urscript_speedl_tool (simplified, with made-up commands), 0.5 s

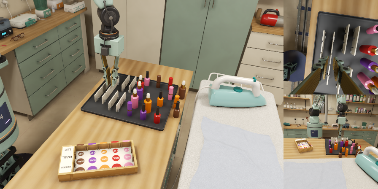R -131 650 1022, 0 100 0, 95 0 -30, 18. Camera 729, 2 58 81, 100 -4 0

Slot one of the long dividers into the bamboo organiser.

speedl(in_tool([0.000, -0.001, 0.051, 0.00, 0.00, 0.00]), a=5)
rq_move(229)
